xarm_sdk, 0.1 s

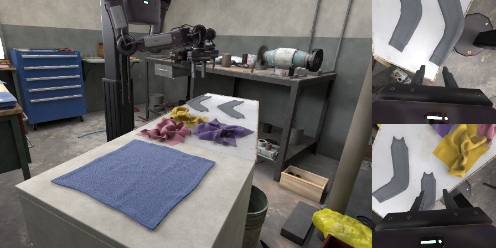R 442 -11 992, 6 -2 -100, -60 -80 -2, 44. L 385 289 992, 5 -4 -100, -95 -30 -3, 44. Base. Camera 911 -1131 1160, -40 85 -34, 90 44 4
right.set_servo_cartesian([442.4, -10.6, 991.7, -178.9, -3.2, -37.1])
right.set_gripper_position(343)
left.set_servo_cartesian([384.7, 289.3, 991.9, -178.0, -2.9, -72.9])
left.set_gripper_position(343)
base.move(0.0, 0.0, 0.0)

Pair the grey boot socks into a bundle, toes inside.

right.set_servo_cartesian([441.0, 3.4, 987.0, -179.4, -1.7, -40.6])
left.set_servo_cartesian([378.2, 290.1, 987.1, -178.5, -1.4, -79.9])
